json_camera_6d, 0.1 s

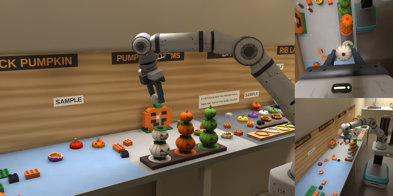R 39 1 1236, 26 89 37, 51 20 -84, 52. Base. Camera 1334, 1 -98 -22
{"arm": {"position": [0.039, 0.001, 1.236], "rotation": [0.824, -0.400, 0.401, 0.506, 0.200, -0.839], "gripper": 0.052}, "base": [0.000, 0.000, 0.000]}

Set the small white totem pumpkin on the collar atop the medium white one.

{"arm": {"position": [0.050, 0.020, 1.221], "rotation": [0.859, -0.385, 0.337, 0.436, 0.208, -0.875], "gripper": 0.047}, "base": [0.000, 0.000, 0.000]}
